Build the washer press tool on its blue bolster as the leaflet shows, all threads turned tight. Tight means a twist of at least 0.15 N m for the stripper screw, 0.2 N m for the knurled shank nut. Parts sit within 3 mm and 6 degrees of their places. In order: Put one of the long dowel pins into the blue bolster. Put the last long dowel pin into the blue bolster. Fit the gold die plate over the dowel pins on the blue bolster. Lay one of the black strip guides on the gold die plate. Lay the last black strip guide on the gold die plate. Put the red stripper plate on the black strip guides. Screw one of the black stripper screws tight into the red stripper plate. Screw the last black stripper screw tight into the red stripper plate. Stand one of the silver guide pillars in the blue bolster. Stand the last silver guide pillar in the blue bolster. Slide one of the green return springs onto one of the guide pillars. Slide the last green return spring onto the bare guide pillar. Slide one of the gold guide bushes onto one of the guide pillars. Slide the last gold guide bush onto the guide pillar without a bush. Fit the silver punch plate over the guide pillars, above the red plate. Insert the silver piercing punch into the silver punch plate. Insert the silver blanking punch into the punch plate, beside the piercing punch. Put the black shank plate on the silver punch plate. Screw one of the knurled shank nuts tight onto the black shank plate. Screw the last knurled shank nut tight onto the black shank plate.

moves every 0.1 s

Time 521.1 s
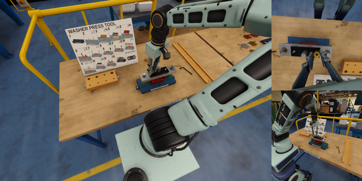C557 R524620360499600500423499437026e581524299

R499501500499510500500e505506503
R499501500499525500500e503503501
R499501500499538501500
R499501500499548501500
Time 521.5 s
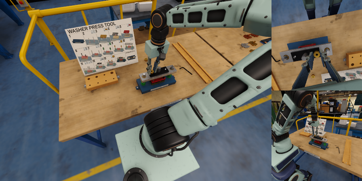C557 R523620360499600500406499466026e580523299

R499501500499552500500
R499500500499554500500
R499500500499554500500e465473490
R500500500499553500500
